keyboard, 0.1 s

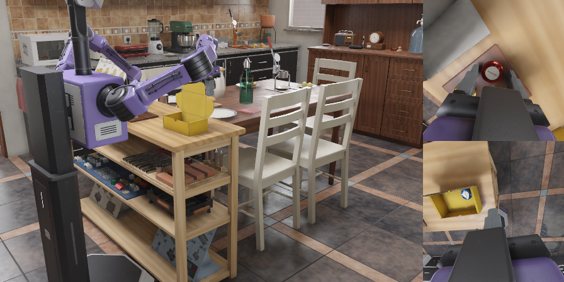R -8 360 1746, 6 99 15, 68 7 -73, 0. L -400 537 2186, 4 96 27, 99 0 -13, 65. Base. Camera 571, 0 32 95, 100 1 0

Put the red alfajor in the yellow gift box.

L> x3
